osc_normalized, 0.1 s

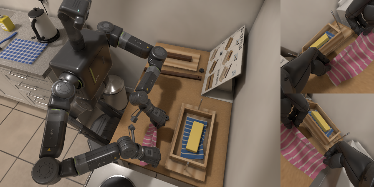R 456 -293 76, 0 0 -100, 94 34 0, 0, tips 15 39 125, 21 53 126, 3 52 127, -12 47 122, -27 49 109. L 432 -120 77, 0 0 -100, -100 6 0, 0, tips 15 -38 125, 21 -51 126, 4 -49 126, -13 -47 122, -28 -49 109. Base. Camera 561 -573 1045, -25 53 -81, 94 34 -6

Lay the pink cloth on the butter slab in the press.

[0.000, 0.000, 0.000, 0.000, 0.000, 0.000, 1.00, 0.000, 0.000, 0.000, 0.000, 0.000, 0.000, 0.000, 0.000, 0.000, 0.000, 0.000, 0.000, 0.000, 0.000, 0.000, 0.000, -0.002, 0.000, 0.000, 0.000, 0.000, 0.99, 0.000, 0.000, 0.000, 0.000, 0.000, 0.000, 0.000, 0.000, 0.000, 0.000, 0.000, 0.000, 0.000, 0.000, 0.000, 0.000, 0.000, 0.000]
